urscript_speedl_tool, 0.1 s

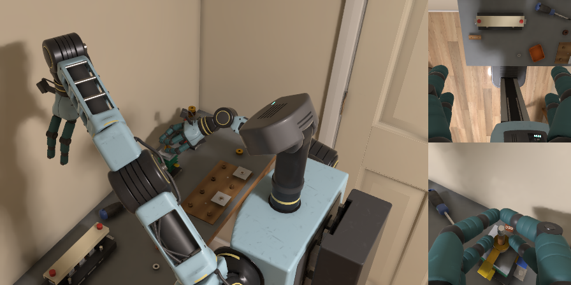R -119 1168 1389, -87 50 -1, -1 0 100, 0, tips 19 -6 130, 19 7 130, -19 19 131, -19 -15 131. L -274 788 942, 0 100 0, 51 0 86, 112, tips 19 66 131, 19 -66 131, -19 -66 131, -19 66 131. Base. Camera 1302, 2 64 77, 100 -3 0

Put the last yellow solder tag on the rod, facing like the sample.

speedl(in_tool([0.000, 0.000, 0.000, 0.00, 0.00, 0.00]), a=5) # right
rq_move(255) # right
set_thumb([0.000, 0.000, 0.000]) # right
set_index([0.000, 0.000, 0.000]) # right
set_middle([0.000, 0.000, 0.000]) # right
set_ring([0.000, 0.000, 0.000]) # right
speedl(in_tool([0.000, 0.000, 0.000, 0.00, 0.00, 0.00]), a=5) # left
rq_move(0) # left
set_thumb([0.000, 0.000, 0.000]) # left
set_index([0.000, 0.000, 0.000]) # left
set_middle([0.000, 0.000, 0.000]) # left
set_ring([0.000, 0.000, 0.000]) # left
set_base([0.000, 0.000, 0.00])
